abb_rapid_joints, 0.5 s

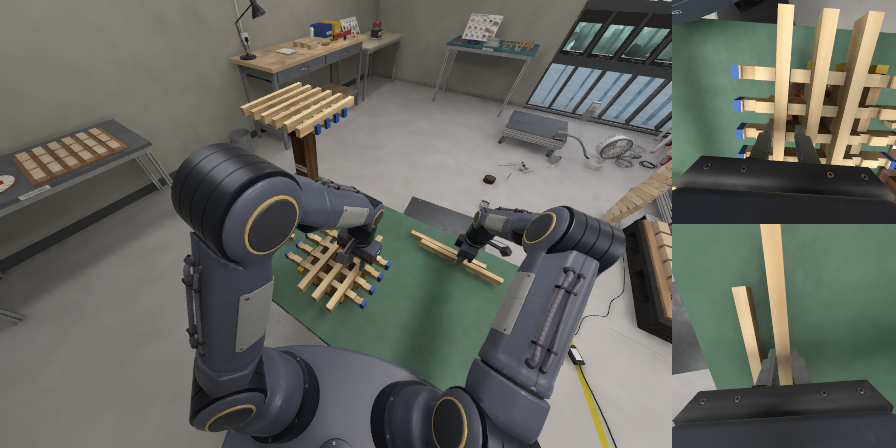R joints 10 55 -12 71 -12 49 -74, 571 -348 49, 0 0 -100, -91 42 0, 17. L joints -54 38 -30 106 0 50 2, 397 22 194, 0 0 -100, 43 90 0, 30. Torso joints 540. Base. Camera 49 13 771, 64 13 -76, 20 -98 0
T_ROB_R: MoveAbsJ [10.0,55.2,-11.7,70.8,-12.5,49.3,-73.5], vmax, fine, tool0;
T_ROB_R: g_MoveTo 17.3;
T_ROB_L: MoveAbsJ [-53.9,38.0,-29.9,105.7,0.1,49.9,2.4], vmax, fine, tool0;
T_ROB_L: g_MoveTo 30.3;
Set_torso [540.4];
Set_base [0.0,0.0,0.0];

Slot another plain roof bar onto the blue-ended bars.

T_ROB_R: MoveAbsJ [-6.8,46.4,-19.0,81.1,-7.9,51.9,-48.6], vmax, fine, tool0;
T_ROB_R: g_MoveTo 0.3;
T_ROB_L: MoveAbsJ [-36.9,32.8,-29.1,100.9,-5.5,53.9,-29.8], vmax, fine, tool0;
Set_base [0.0,-0.1,0.0];
